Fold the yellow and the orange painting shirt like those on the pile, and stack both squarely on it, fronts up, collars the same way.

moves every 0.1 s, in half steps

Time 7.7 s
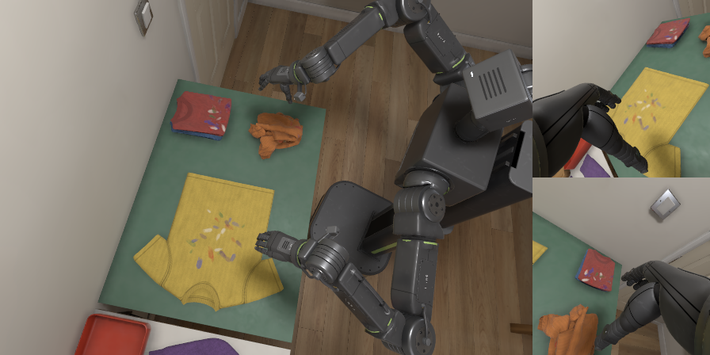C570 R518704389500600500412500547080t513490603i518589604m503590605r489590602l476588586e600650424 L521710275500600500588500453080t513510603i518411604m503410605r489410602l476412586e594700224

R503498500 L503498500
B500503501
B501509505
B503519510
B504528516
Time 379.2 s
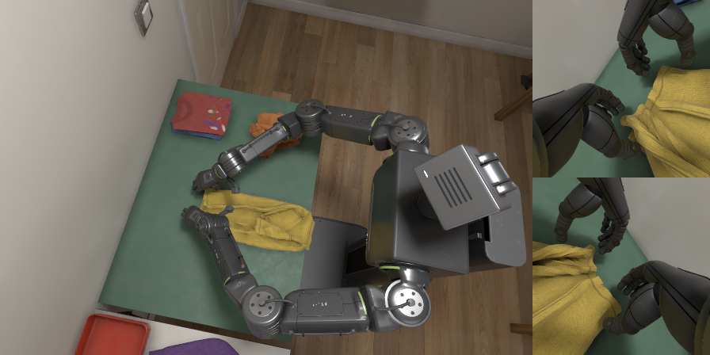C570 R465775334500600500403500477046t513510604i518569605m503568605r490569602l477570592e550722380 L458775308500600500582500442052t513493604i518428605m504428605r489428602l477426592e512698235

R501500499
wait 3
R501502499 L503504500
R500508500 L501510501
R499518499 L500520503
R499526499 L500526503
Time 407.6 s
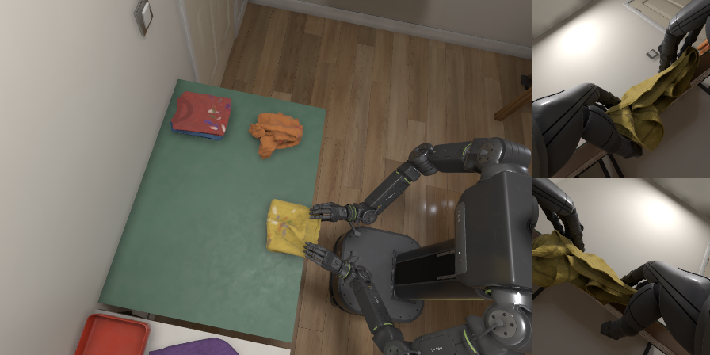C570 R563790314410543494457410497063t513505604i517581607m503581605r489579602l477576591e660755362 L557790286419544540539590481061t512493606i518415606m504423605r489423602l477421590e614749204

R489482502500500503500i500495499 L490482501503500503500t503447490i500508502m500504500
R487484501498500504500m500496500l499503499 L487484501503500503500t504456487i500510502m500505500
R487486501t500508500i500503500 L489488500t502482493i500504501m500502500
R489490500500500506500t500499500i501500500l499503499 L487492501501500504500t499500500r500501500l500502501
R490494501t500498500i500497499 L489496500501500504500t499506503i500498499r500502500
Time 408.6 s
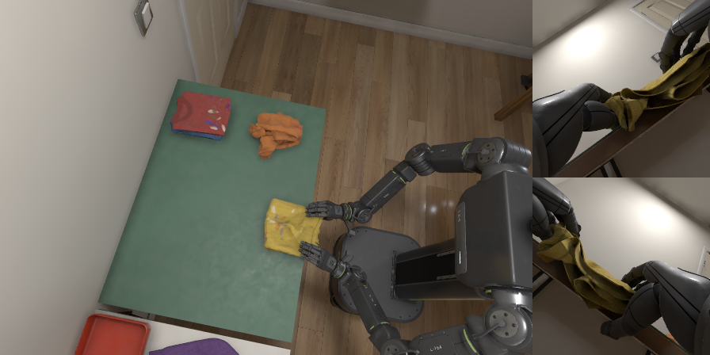C570 R558787315408539494461408498058t513504604i517575605m503575605r489575602l477574592e657755361 L552787286417539541535592483015t514449601i518419607m504424605r490425603l477423591e612748205

hold
hold
R501498501t500502500i500498500m500498500r500498500l500500499 L503498500t499508503
R503496500t500506500i500494500m500495500r500495500l500497500 L503496500t499504501i500502500m500501500
Rm500495500r500495500l500497500 L504494499t500496498i500506501m500503500
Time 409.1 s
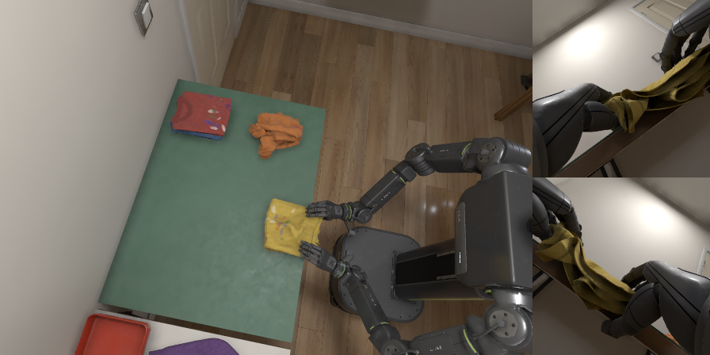C570 R558787315408539494461408498051t513507604i517571605m504572605r489572602l478570593e657755361 L552787286418539541535592483017t514451601i518418606m504424605r490425603l477423591e612748205

R504496499t500505500i500494500m500495500r500495500l499499499 L504492499t501488494i499510502m500505500
R504494499t500505500i500495500m500495500r500495500l499501499 L504490499t502487493i499509501m500505500
Ri500495500m500495500r500495500l499503498 L504490499i500507501l500501500
R503494500t500504500i500495500m500495500r500495500l499507498 L504490499t501493496
R504496502t500504500i500495500m500495500r500495500l499508498 L503490497i500505500m500503500
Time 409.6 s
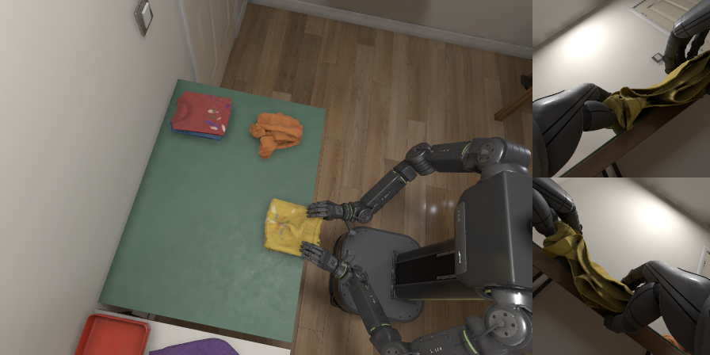C570 R559786315408539494461408498037t513514604i517563605m504565605r489565602l477570593e657755362 L553785286418539541535592483006t514444598i518425608m504428605r490425603l477424591e612747203

R504496502t500504500i500495500m500495500r500495500 L503490497
R506496500t500504500i500496500m500495500r500495500 L504490499
R504494499t500504500i500496500m500495500r500495500 Lr500501500
R504494499t500504500i500495500m500495500r500495500
Rt500504500m500495500r500495500
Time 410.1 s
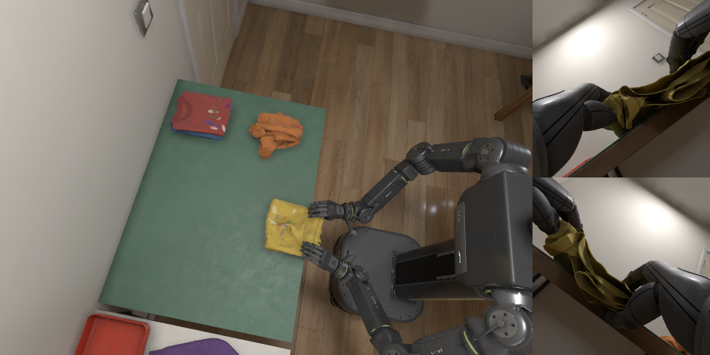C570 R559785315408539494461408498025t513519604i517557605m504557605r489557602l477575592e658755362 L553784285418539541535592483005t514444598i517425607m504428605r490425603l477424591e612747202

R503496500i500495500m500495500r500495500
R503494500t500503500i500495500m500495500r500495500
Rt500504500i500495500m500495500r500495500 L501498499
R506494500i500495500m500494500r500495500
Rt500504500i500494500m500494500r500495500
